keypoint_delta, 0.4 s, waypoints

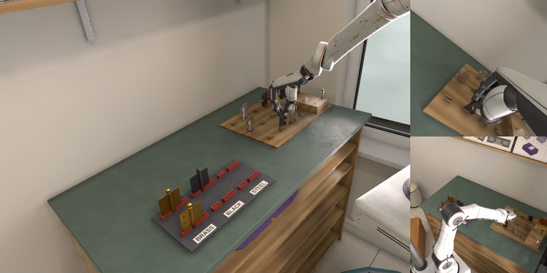R 260 570 1100, -5 100 6, -70 -8 71, 0, tips 21 56 176, 33 76 178, 9 75 177, -14 58 85, -30 57 77. Base. Camera 671, -6 51 86, 99 11 0

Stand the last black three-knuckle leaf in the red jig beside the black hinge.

R473461460501499503501499503t502517494i498491497m499492496r500501495l500501497 B500500500
